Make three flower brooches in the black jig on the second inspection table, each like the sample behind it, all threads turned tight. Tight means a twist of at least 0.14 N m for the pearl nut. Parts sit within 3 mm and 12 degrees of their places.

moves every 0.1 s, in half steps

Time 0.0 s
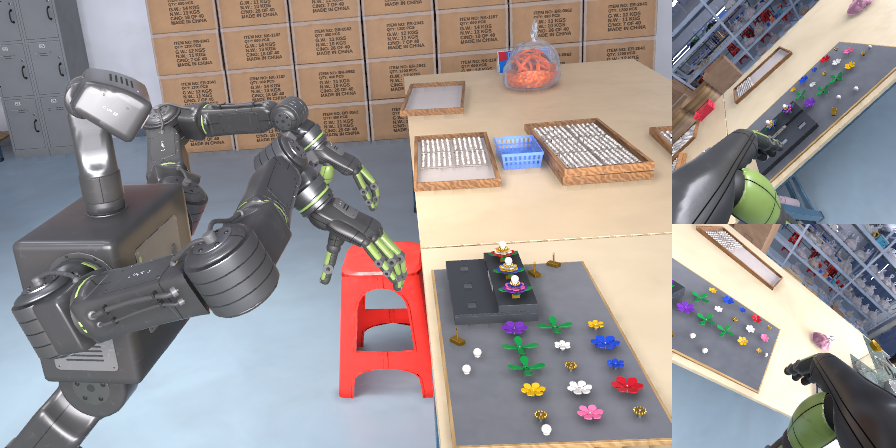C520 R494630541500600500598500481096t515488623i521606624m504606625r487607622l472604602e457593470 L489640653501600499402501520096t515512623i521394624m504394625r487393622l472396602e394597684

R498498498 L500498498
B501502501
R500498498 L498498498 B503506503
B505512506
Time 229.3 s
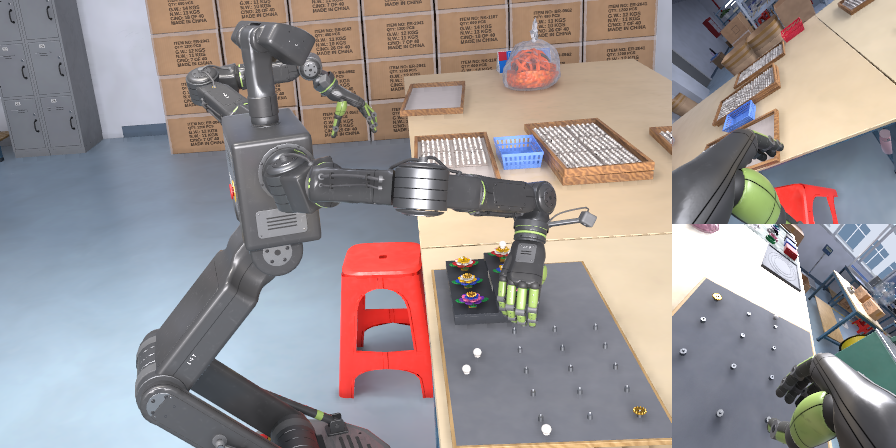C520 R574681591499600500463500407025t515527625i521567626m504567625r488567622l472569609e523609578 L498640810501600499402501480096t515512623i521394624m504394625r487393622l472396602e398597801

R532504432498464498500
R532506432500464498500
R534506432500464498500
R534506432500464500500
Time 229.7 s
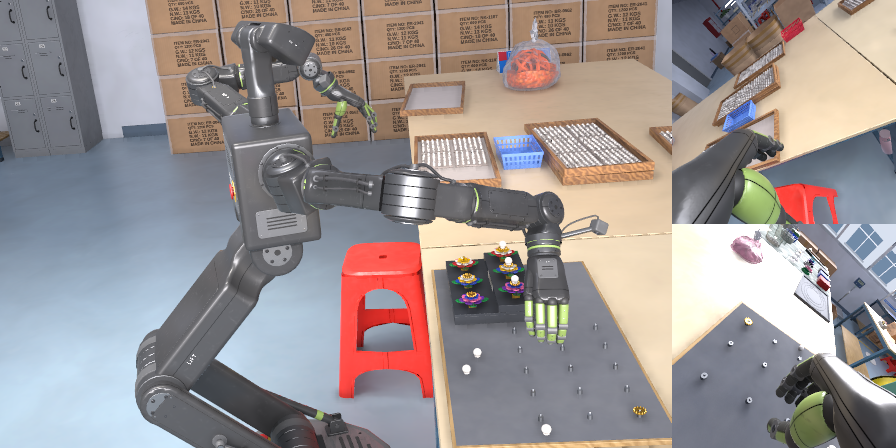C520 R582682576500600500490500401025t515527625i521567626m504567625r488567622l472569609e518610573 L498639810501600499402501480096t515512623i521394624m504394625r487393622l472396602e399597801

R534508432500462500500
R534510432500462498500
R532510432500464498500
R532510432500464498500
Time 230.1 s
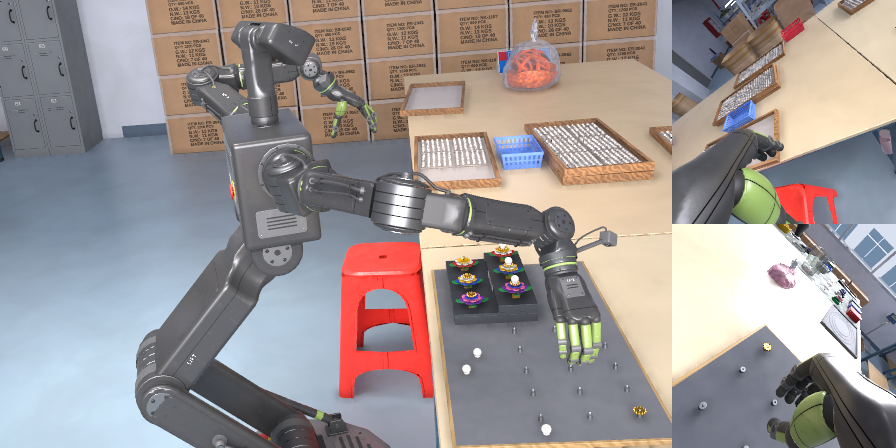C520 R589684561499600500518500402025t515527625i521567626m504567625r488567622l472569609e514612569 L498639810501600499402501480096t515512623i521394624m504394625r487393622l472396602e398597801

R534512432500464498500
R534512432500464498500e490522489
R535514434502464498500
R533514434502464500500
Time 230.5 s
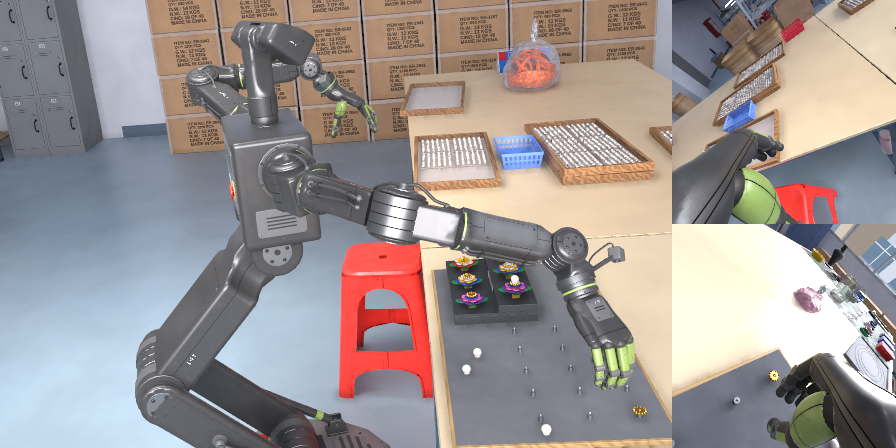C520 R596688546499600500544501410025t515527625i521567626m504567625r488567622l472569609e512616567 L498639810501600499402501480096t515512623i521394624m504394625r487393622l472396602e398597801

R533514434500466500500
R532512443500470498500
R527508453499474496500
R516504473499484496500
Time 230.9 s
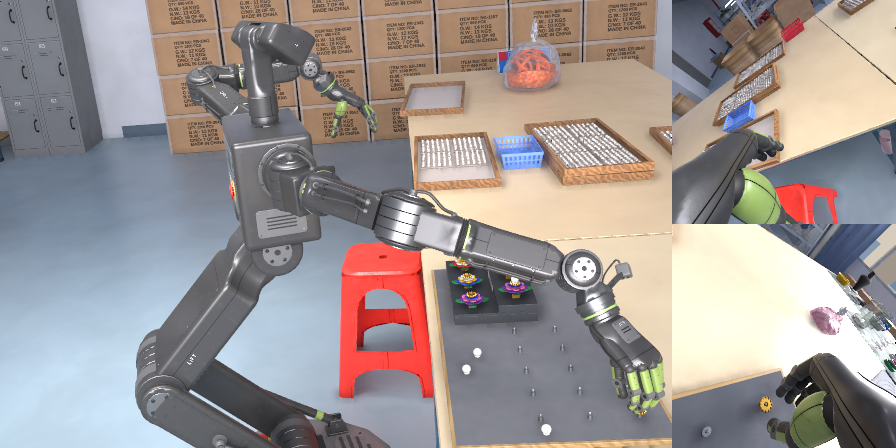C520 R602690534499600500562500422025t515527625i521567626m504567625r488567622l472569609e515620569 L498639810501600499402501480096t515512623i521394624m504394625r487393622l472396602e398597801

hold
hold
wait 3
R500498502
hold
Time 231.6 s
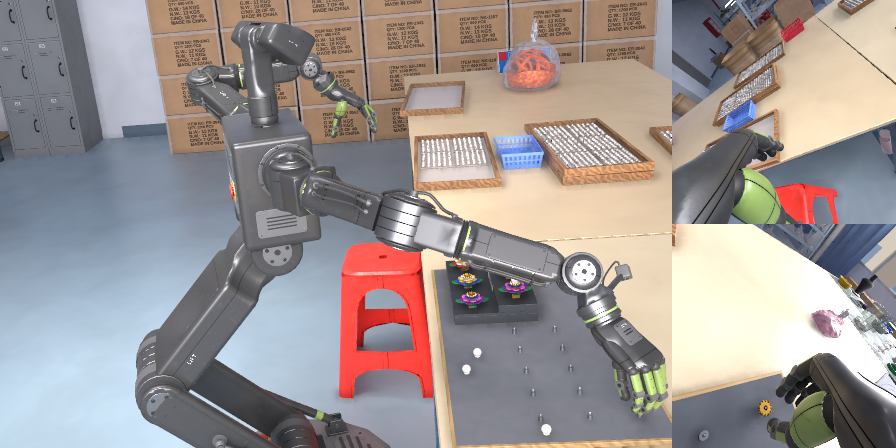C520 R603690534500600500563500422025t515527625i521567626m504567625r488567622l472569609e515620570 L498639810501600500402501480096t515512623i521394624m504394625r487393622l472396602e398597801

hold
R505504507
R510512511
R511518508
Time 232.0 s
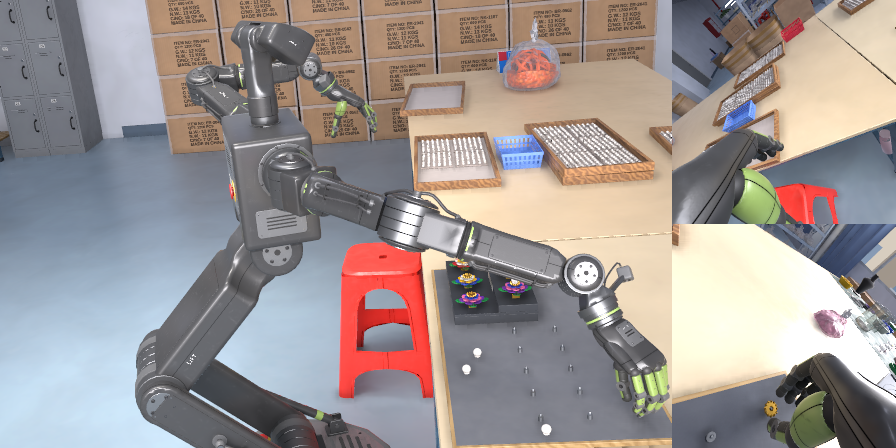C520 R604693535500600500563500422025t515527625i521567626m504567625r488567622l472569609e516621571 L498639810501600500402501480096t515512623i521394624m504394625r487393622l472396602e398597801

R509520507
R505520505
R500520502
R500512500
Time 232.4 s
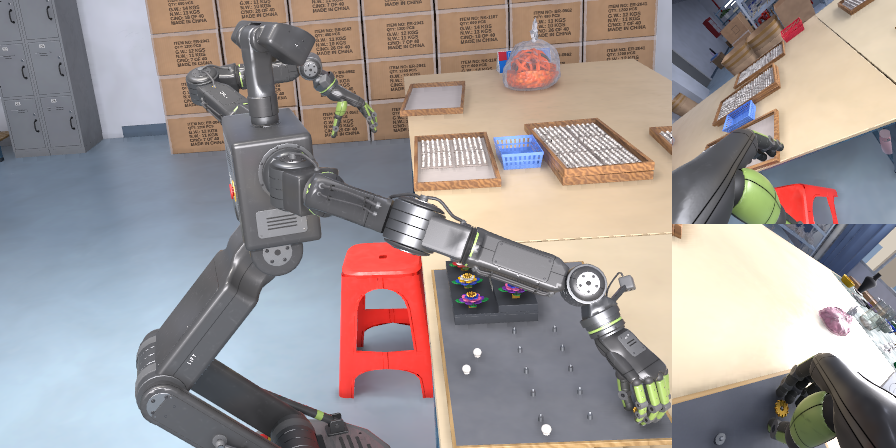C520 R605697536500600500563500422025t514527625i521567626m504567625r488567622l472569609e519624573 L498639810501600499402501480096t515512623i521394624m504394625r487393622l472396602e399597801

R500504500
Rt501500499
hold
R500502500
R500496500
R498492502
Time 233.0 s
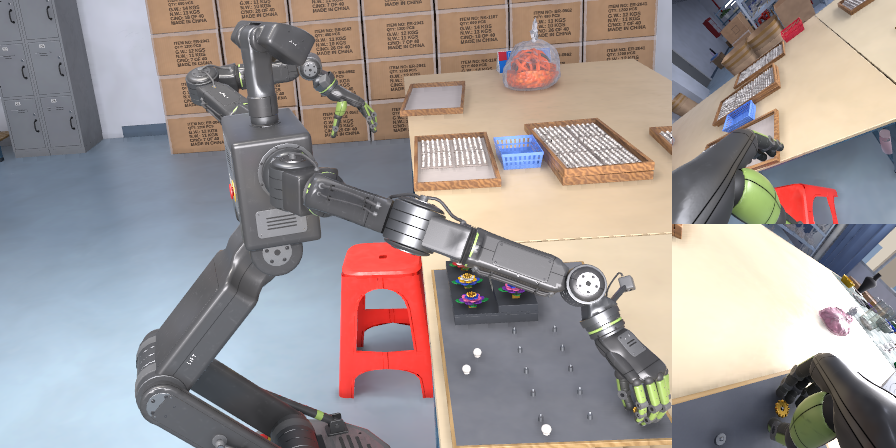C520 R605697536500600500563500422025t515527624i521567626m504567625r488567622l472569609e519624573 L498639810501600499402501480096t515512623i521394624m504394625r487393622l472396602e399597801

R498492502
R500494500
R500496500
Rt500504501i500494500m500495500r500495500l500495500
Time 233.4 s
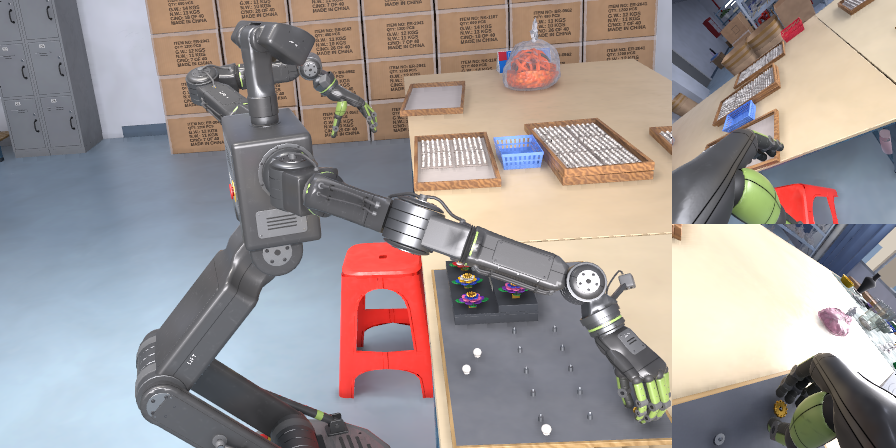C520 R605696536500600500563500422025t515527624i521567626m504567625r488567622l472569609e518623573 L498639810501600499402501480096t515512623i521394624m504394625r487393622l472396602e398597801

hold
Rt500504500i500494500m500495500r500495500l500495500
Rt500506500i500494500m500495500r500495500l500495500
Ri500494500m500495500r500495500l500495500
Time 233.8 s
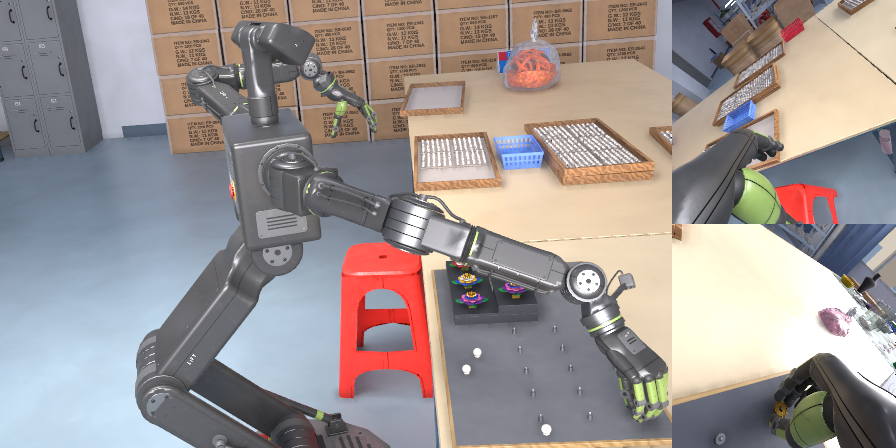C520 R605696536500600500563500422014t515531625i521560626m504561625r488561622l472563609e518623573 L498639810501600500402501480096t515512623i521394624m504394625r487393622l472396602e399597801

Rt499500500i500497500m500499500r500494500l500494500
Rt500503499i500498499m500500499r500495500l500495500
hold
hold
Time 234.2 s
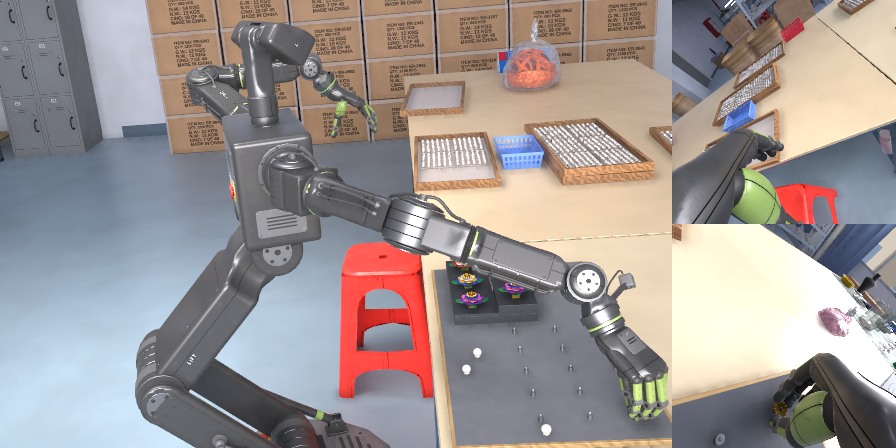C520 R605696536500600500563500422013t515532625i521559626m504561625r488555622l472557609e518623573 L498639810501600500402501480096t515512623i521394624m504394625r487393622l472396602e399597801

hold
R500490500
R500482500500500502500t500502499
R500474502
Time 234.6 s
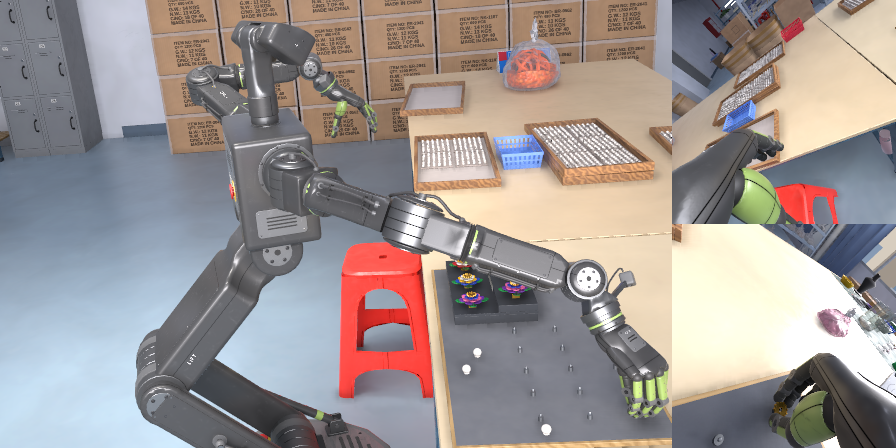C520 R605694536500600500563500422013t515532625i521559626m504561625r488554622l472556609e518623573 L498639810501600500402501480096t515512623i521394624m504394625r487393622l472396602e399597801

R497470507
R489474532
R477480560500498500500
R468482586500496500500
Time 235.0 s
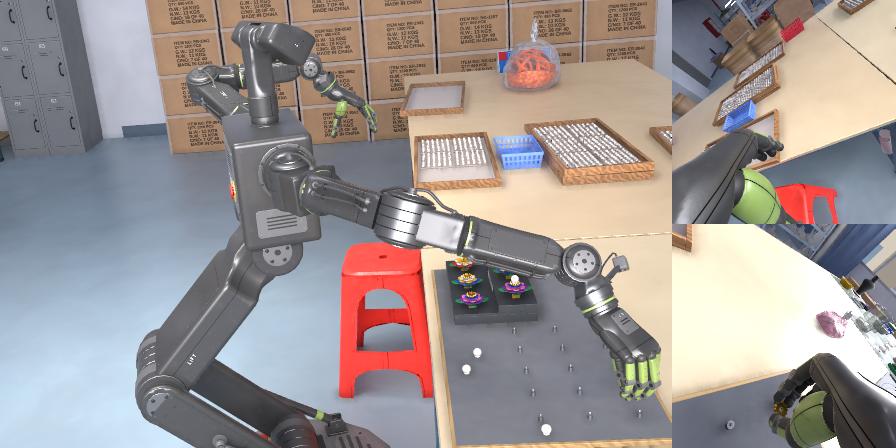C520 R603689543500600500563500423013t515532624i521559626m504561625r488554622l472556609e513618568 L498639810501600500402501480096t515512623i521394624m504394625r487393622l472396602e399597801

R464480596500496500500
R464478600500496500500
R465480602502496500500
R463480603502496502500e487488494
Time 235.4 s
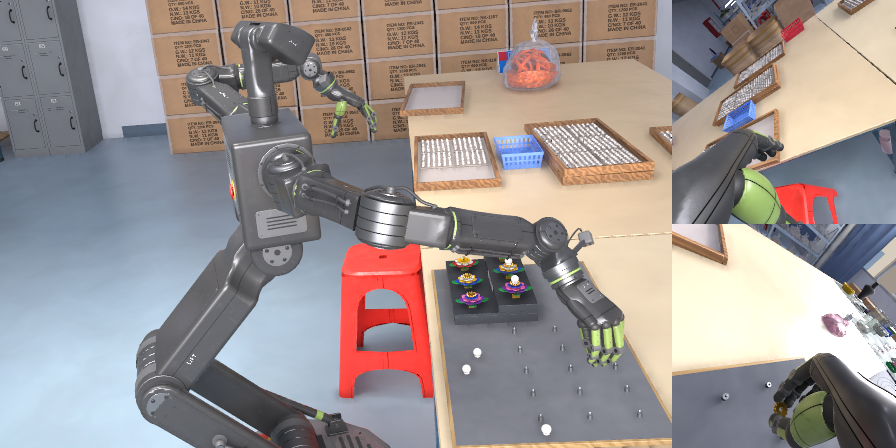C520 R595685564501600499566499425013t515532624i521559626m504561625r488554622l472556609e506616563 L498639810501600499402501480096t515512623i521394624m504394625r487393622l472396602e399597801

R462480601500496502500
R464480600500496502500
R465480602502496502500
R464480600502496502500
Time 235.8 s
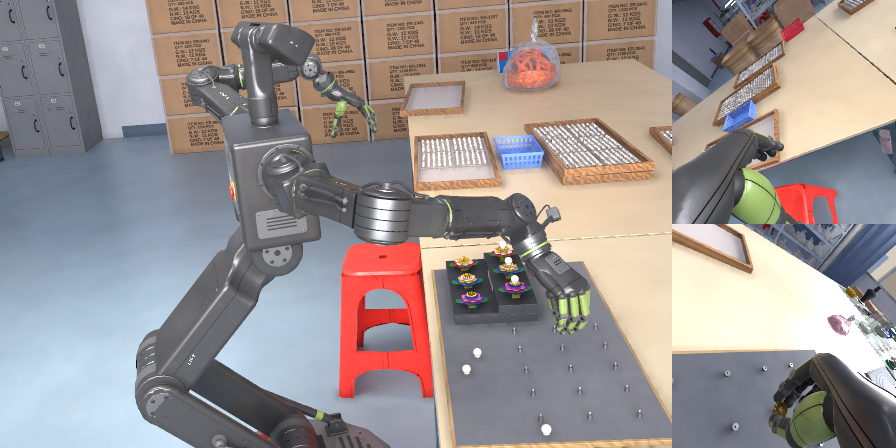C520 R587680586501600499568499427013t515532624i521559626m504561625r488554622l472556609e506614564 L498639810501600499402501480096t515512623i521394624m504394625r487393622l472396602e399597801

R464480600500494502500
R465480602e532484522
R465480602500496502500e539480529
R466480600502496502500e542478534
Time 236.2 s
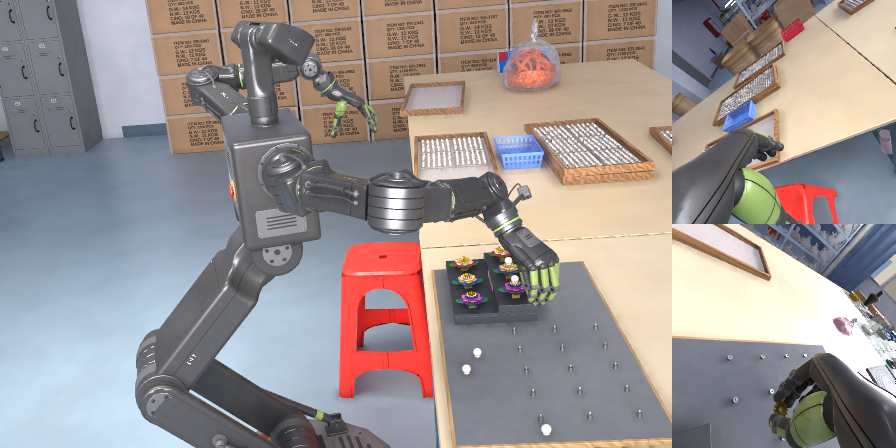C520 R579676608501600499570499429013t515532624i521559626m504561625r488554622l472556609e513611568 L498639810501600499402501480096t515512623i521394624m504394625r487393622l472396602e399597801

R464482600502496502500
R462484601500496502500
R464490600500496502500
R464496600500494502500
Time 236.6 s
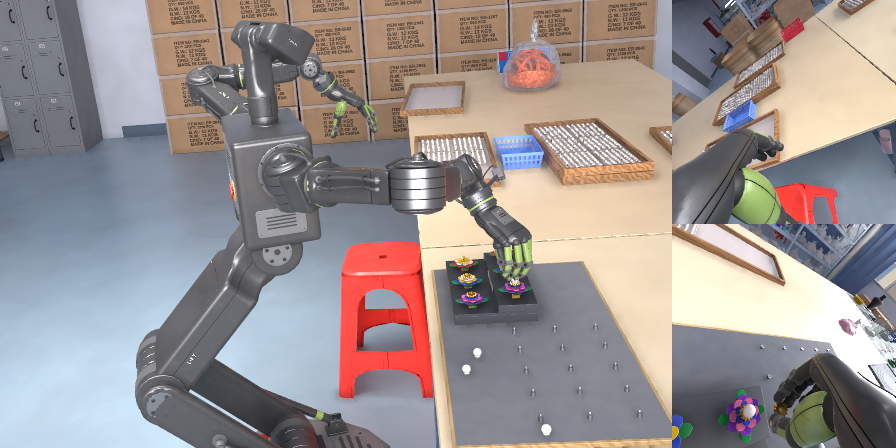C520 R570673630500600500572500431013t515532624i521559626m504561625r488554622l472556609e523607579 L498640810501600499402501480096t515512623i521394624m504394625r487393622l472396602e399597801

R464502600e555488573
R464510598500496500500t501503499i500498499e555494583
R464516598500496500500e551500587
R464518596502496502500
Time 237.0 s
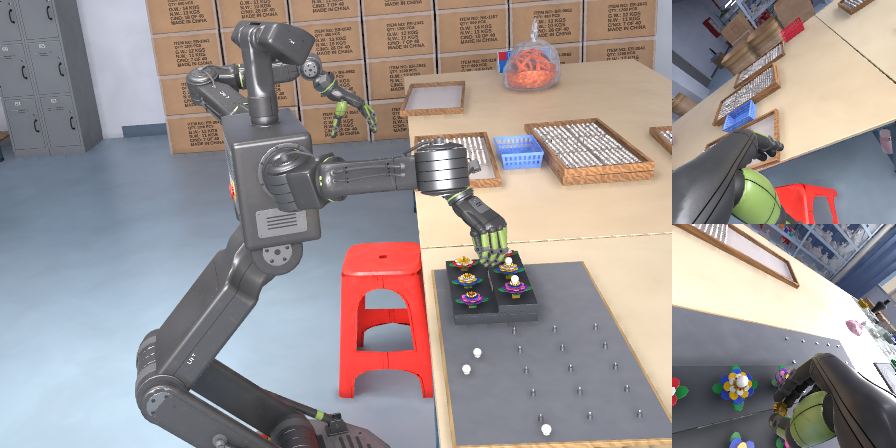C520 R562675653500600499575499434013t516532624i521559626m504561625r488554622l472556609e535606596 L498640810501600499402501480096t515512623i521394624m504394625r487393622l472396602e399597801

R464518598502496502500
R464518596500496500500e532490608
R466518594500494500500e523484612
R471512577e513492587
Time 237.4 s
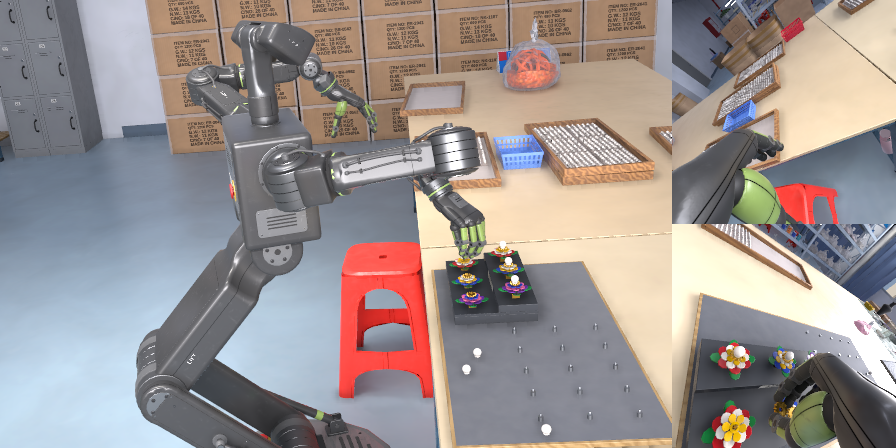C520 R554679674500600499577500436013t516532624i521559625m504561625r488554622l472556609e543605619 L498640810501600499402501480096t515512623i521394624m504394625r487393622l472396602e399597801

R478510554e504488568
R490504526502498500500e500484538
R497500507
hold
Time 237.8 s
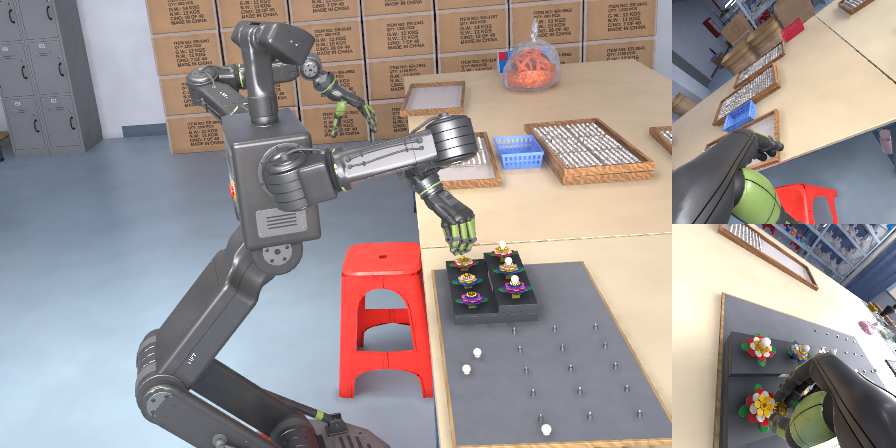C520 R551680682500600500578500437013t516532624i521559625m504561625r488554622l472556609e543603629 L498640810501600499402501480096t515512623i521394624m504394625r487393622l472396602e399597801

hold
hold
R500498500
R504502501500506500500
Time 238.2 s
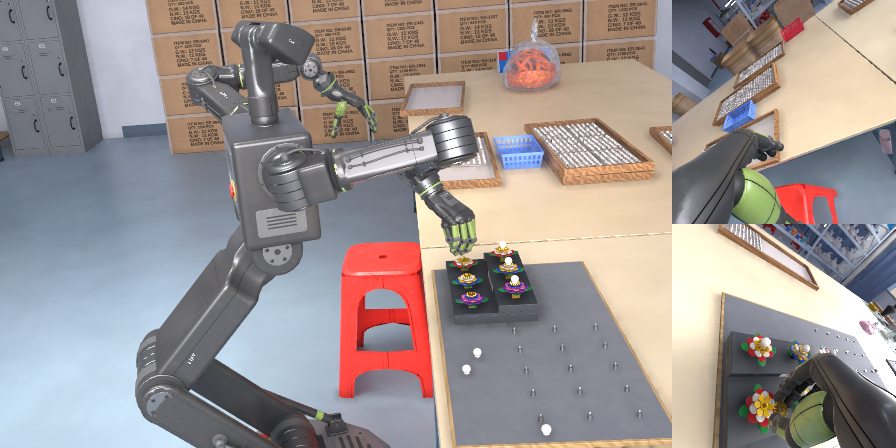C520 R551681682500600500578500437013t516532624i521559625m504561625r488554622l472556609e543604628 L498640810501600499402501480096t515512623i521394624m504394625r487393622l472396602e399597801

R513508504500514500500
R515512506500520500500
R513514506500518500500
R507512503500512500500
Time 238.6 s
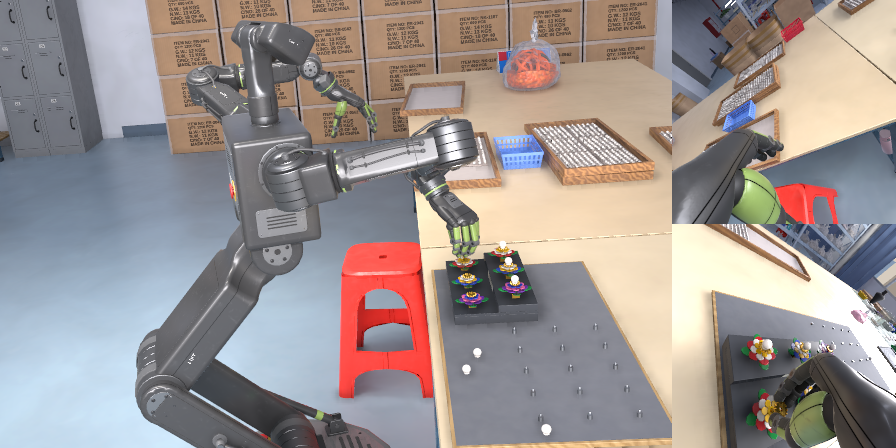C520 R554683684500600500569500428013t516532624i521559625m504561625r488554622l472556609e544606632 L498640810501600499402501480096t515512623i521394624m504394625r487393622l472396602e398597801

R502510500
R500508498
R500508498
R500506498
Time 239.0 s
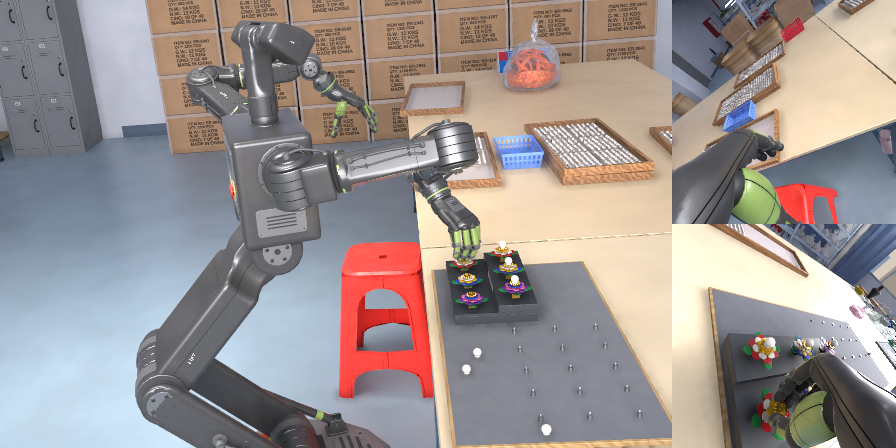C520 R555686684500600500568500426013t516532624i521559625m504561625r488554622l472556609e544608633 L498640810501600499402501480096t515512623i521394624m504394625r487393622l472396602e399597801

hold
hold
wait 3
R499498496
hold
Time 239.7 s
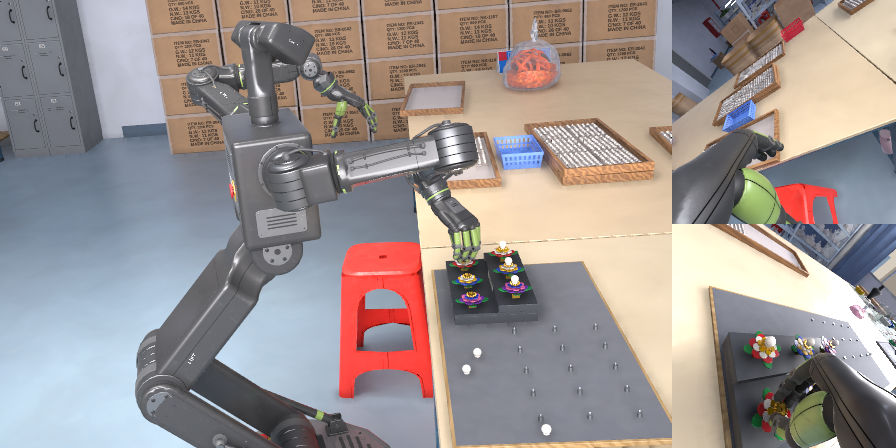C520 R555686684500600500568500427013t516532624i521559625m504561625r488554622l472556609e544608633 L498640810501600499402501480096t515512623i521394624m504394625r487393622l472396602e399597801

R499498496
hold
hold
Rt500501500
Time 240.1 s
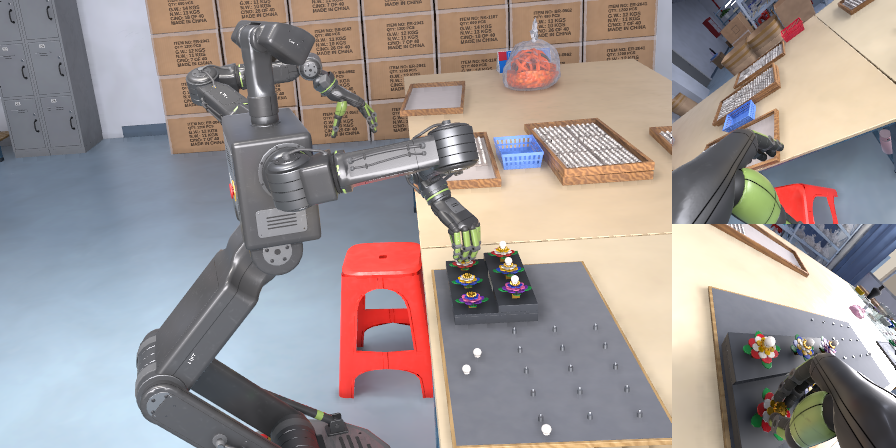C520 R555686683500600500568500427013t516532624i521559625m504561625r488554622l472556609e544608632 L498640810501600499402501480096t515512623i521394624m504394625r487393622l472396602e399597801

Ri500499500
Rt500499500i500501500m500501500r500501500l500501500
Rt500497500i500504500m500504500r500504500l500504500
Rt500495500i500506500m500506500r500506500l500506500
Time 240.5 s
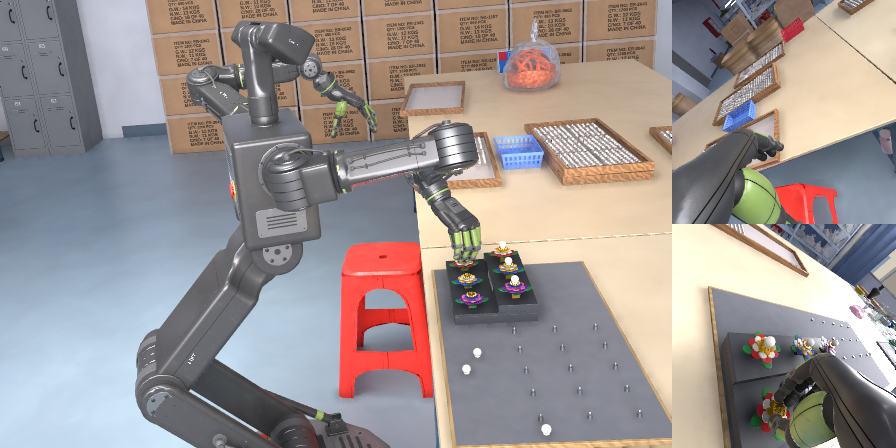C520 R555686683500600500568500426017t516530624i521561625m504563625r488557622l472559609e544608632 L498640810501600499402501480096t515512623i521394624m504394625r487393622l472396602e399597801

hold
Rt500498500i500505500r500509500l500508500
Rr500508500l500508500
hold
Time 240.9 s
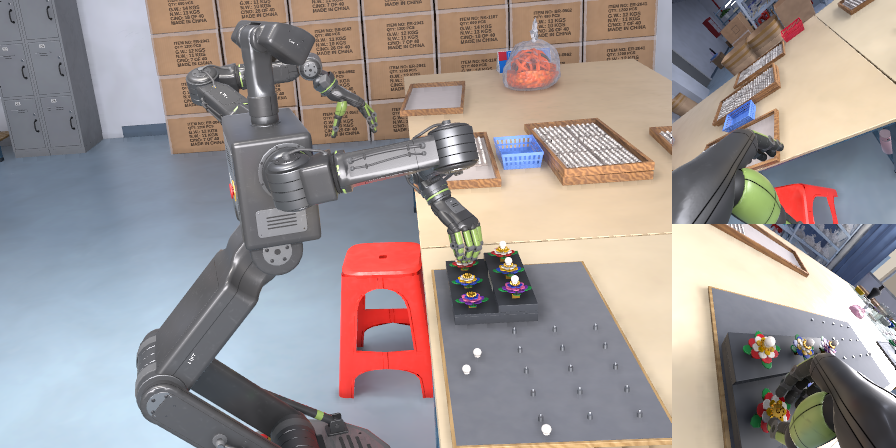C520 R555686683500600500568500426025t516527624i521567626m504567625r488566622l472568609e544608632 L498640810501600499402501480096t515512623i521394624m504394625r487393622l472396602e399597801

hold
Rt499500500
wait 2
R500486498
R499474494i500499500r500498500l501499500
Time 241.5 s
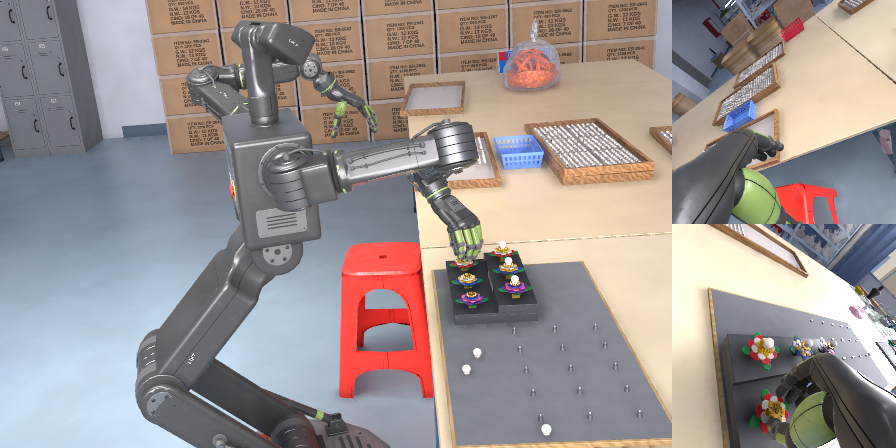C520 R555684683500600500568500427025t515527624i521567626m504567625r488568622l472569609e544608632 L498640810501600499402501480096t515512623i521394624m504394625r487393622l472396602e399597801

R501472467t500503500i500498500
R502478435500498500500t501500500i500499500
R503486409500494500500t500503500i500498500m500499500l500499500
R502492394500494500500t500500501i500499500
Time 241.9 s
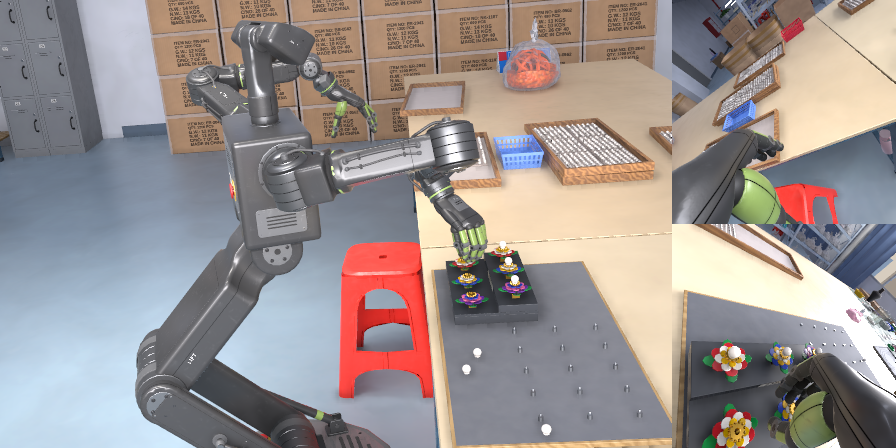C520 R555680668500600500570500428022t515529624i521565626m504566625r488566622l473568609e542604619 L498640810501600499402501480096t515512623i521394624m504394625r487393622l472396602e399597801

R504494390500494500500t499500500
R504494390500494500500t500499500
R504494392500496500500
R504496392500496500500
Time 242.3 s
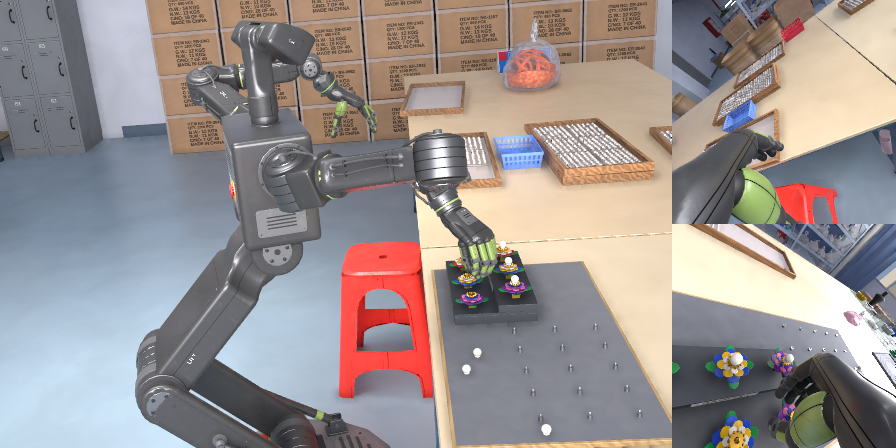C520 R557679645500600500573500431023t515528624i521565626m504566625r488566622l473568609e534602594 L498640810501600499402501480096t515512623i521394624m504394625r487393622l472396602e398597801

R504498390500494500500e427504394
R504500390500494500500e416522395
R504502392500494500500e406544401
R504506392498494500500e397554406
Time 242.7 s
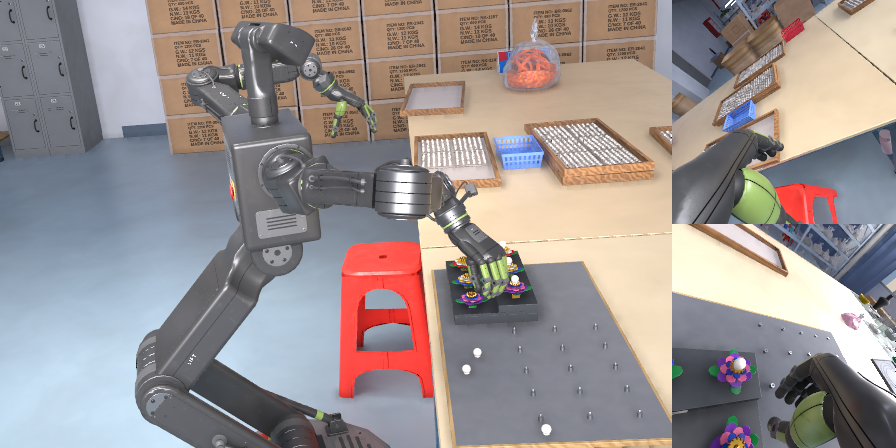C520 R558679621500600500576500435023t515528624i521565626m504566625r488566622l473568609e515607571 L498639810501600499402501480096t515512623i521394624m504394625r487393622l472396602e398597801

R504508390498496500500e393552423
R504508390500496500500
R506508392500494500500
R506508394500494498500
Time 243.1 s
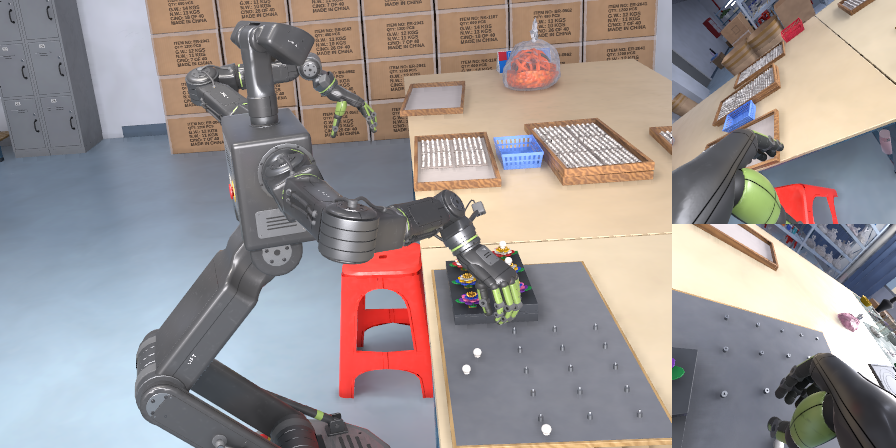C520 R559681597500600500578501438023t515528624i521565626m504566625r488566622l473568609e491618556 L498639810501600499402501480096t515512623i521394624m504394625r487393622l472396602e398597801

R504508392498494498500
R504510392498494500500
R506510394500496500500
R506510394500496500500
